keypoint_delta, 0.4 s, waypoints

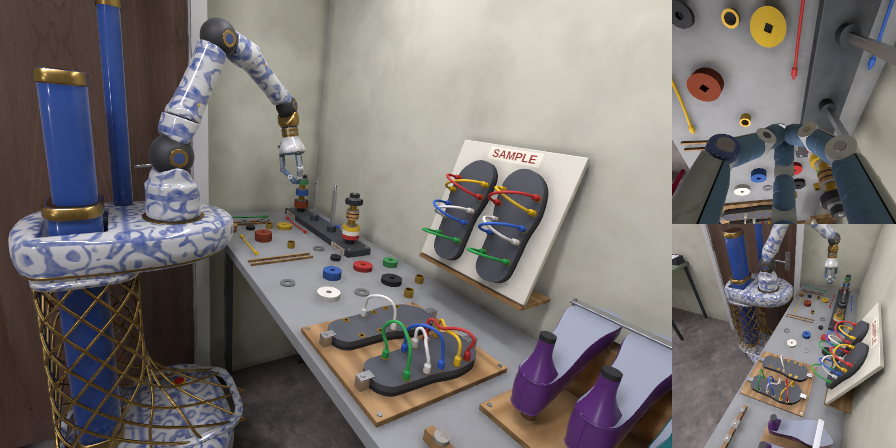R -118 252 1305, 20 97 -11, 98 -19 5, 0, tips 0 -7 146, 7 4 147, -7 4 147. Base. Camera 451, 3 29 96, 100 -9 0

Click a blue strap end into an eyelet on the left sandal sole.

R601443605t500504498i495497498m505497497
